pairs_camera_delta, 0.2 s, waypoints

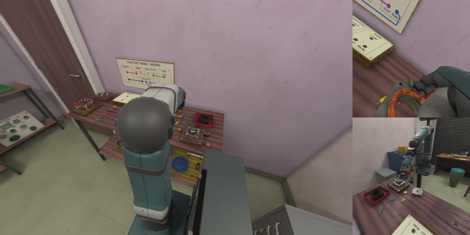R 5 -22 766, -13 74 66, 36 -59 73, 80, tips 16 0 125, 21 95 126, 3 96 126. Base. Head -72 39. Camera 650, 0 -78 -63

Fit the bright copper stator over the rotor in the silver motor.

position x=+0 y=-1 z=-1 grip=-15 thumb thumb_x=+2 thumb_y=+34 thumb_z=-2 index index_x=-1 index_y=-23 index_z=+1 middle middle_x=+0 middle_y=-11 middle_z=+0 | base forward=-46 left=+0 turn_left=+0.0
